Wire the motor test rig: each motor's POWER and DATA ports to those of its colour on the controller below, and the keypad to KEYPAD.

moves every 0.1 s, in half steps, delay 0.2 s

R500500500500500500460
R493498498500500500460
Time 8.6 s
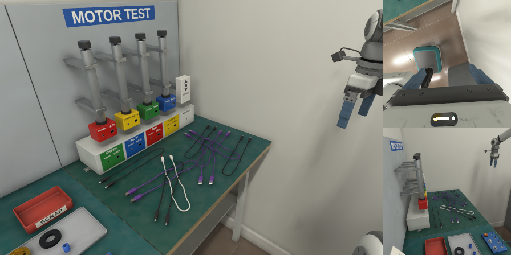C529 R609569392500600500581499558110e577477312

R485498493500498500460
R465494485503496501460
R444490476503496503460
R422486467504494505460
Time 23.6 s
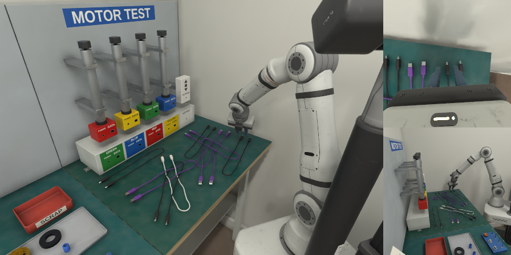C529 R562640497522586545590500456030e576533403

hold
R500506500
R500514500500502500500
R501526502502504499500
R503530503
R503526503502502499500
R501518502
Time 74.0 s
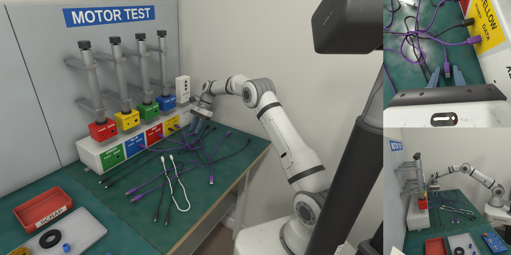C529 R502646509463587469435500576030e558570445

R499488498
R499476498
R502464499500508500500
R505458502500520500500
R508466505500536500500
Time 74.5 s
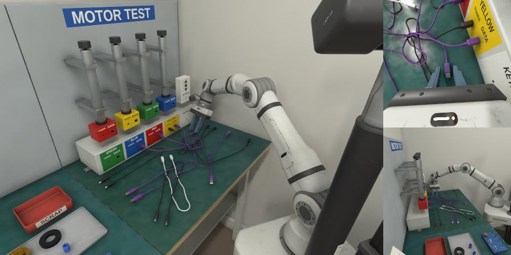C529 R502644509463588469435500576030e559569444

R511480507500550500500
R514492510500558500500
R515496511500562500500
R515498511500564500500
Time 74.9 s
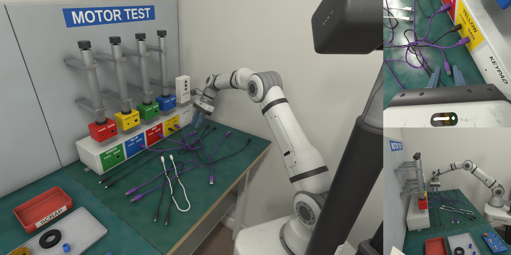C529 R504638510457587479455500590030e562561439

R517498511500564500500
R519498510500564500500
R519498512500564500500
R519498512500564500500
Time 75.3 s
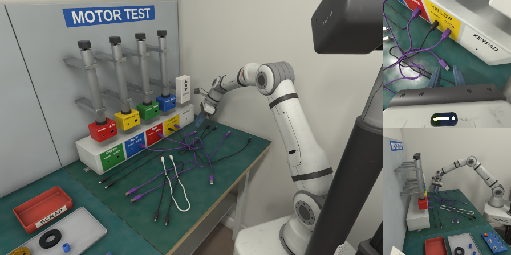C529 R507637512451587500500500600030e566552431

R521498509500564500500
R521498509502566499500
R523498511502566499500
R522498509501564502500
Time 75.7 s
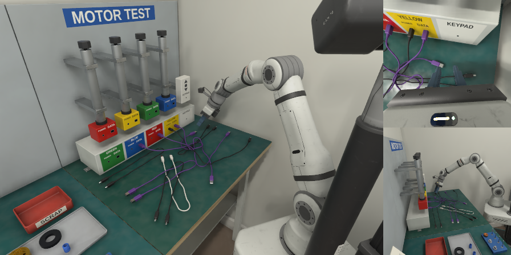C529 R511637515456587522545500589030e568546424

R522498509501564502500
R522498509500564500500
R524498508500564500500
R526498507500566500500
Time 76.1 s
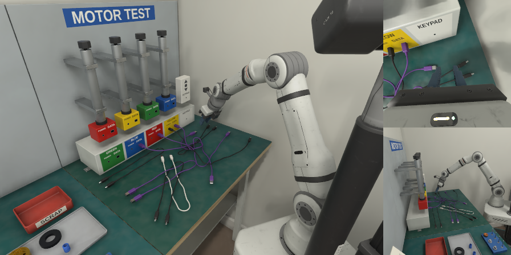C529 R515637516468587539577500563030e567542418

R526498505500566500500
R526498505502566499500
R527500505502566499500
R527498503502566499500
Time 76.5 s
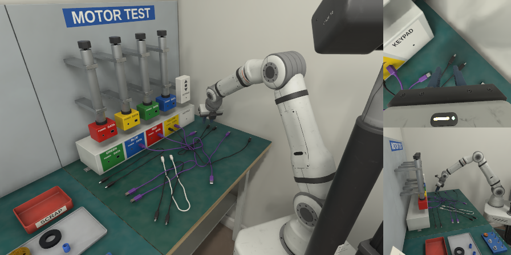C529 R521636518492587549599500516030e564542417

R526498501500564500500
R523504500500558500500
R520510501500550500500
R513514500500532500500
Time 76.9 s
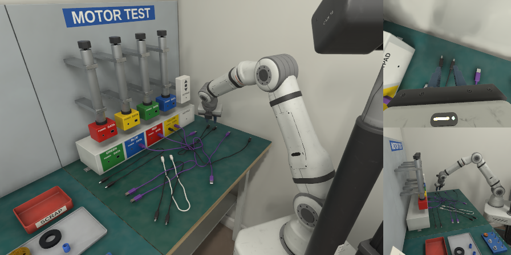C529 R526636519515586549595500470030e560545418

R504514500500516500500
R502508499
hold
hold
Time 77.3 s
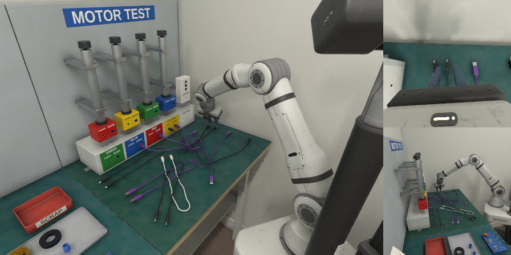C529 R529638519527586543585501447030e557548422

hold
hold
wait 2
R501508504500504500494
R505518509500510500500
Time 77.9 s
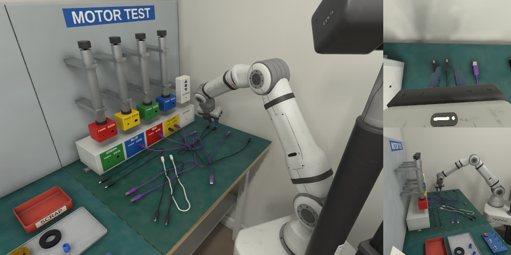C529 R529639519527586543584500446030e557548422

R506530511500510500500
R505536509500508500500
R502532506
R501524504500502500500
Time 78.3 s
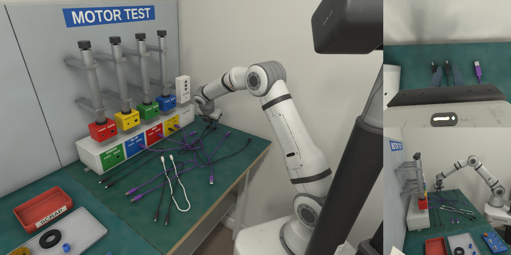C529 R530643520529586541581501442024e556551425

hold
hold
hold
R499500498500500500476
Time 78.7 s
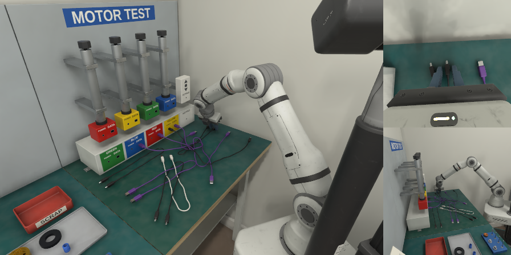C529 R530647521530586541580500440024e555553427

hold
hold
hold
hold
hold
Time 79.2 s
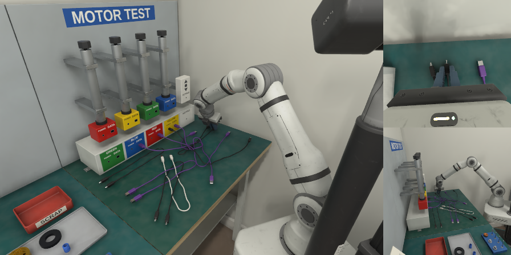C529 R530647521530586541580500440011e555553427

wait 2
R502486499
R500470500
R499444498
R494428496499496498500
R481424484499488498500
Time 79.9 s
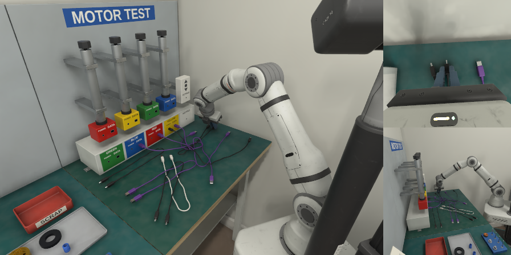C529 R530645521530586541580501440011e555552426

R463430469500476500500
R441444452502462499500
R428458439500452500500
R415474433500448500500
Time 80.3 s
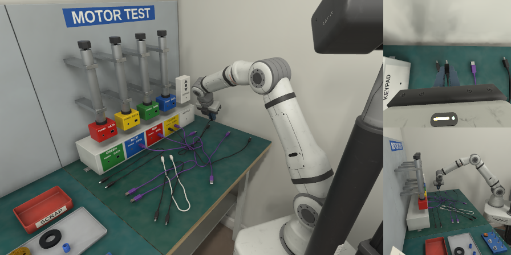C529 R528632519528586542584500445011e557546419

R409484434500448500500
R403492436500448500500
R404498438500450500500
R404504438501450502500
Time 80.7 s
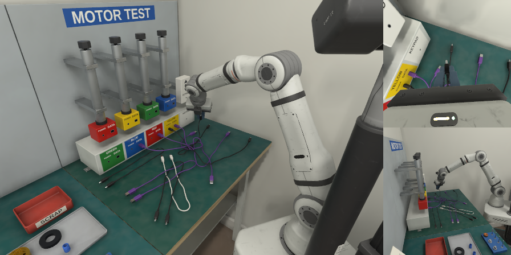C529 R509623504510586551598500481011e558539407

R405508440500448500500
R408512447498444501500
R412518454498440501500
R416522457501438502500
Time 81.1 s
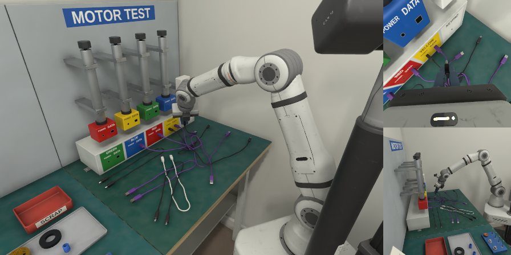C529 R491624493493585552599499514011e556538401

R418526458501440502500
R427530465501446502500
R434532473498452501500
R452538486498466501500
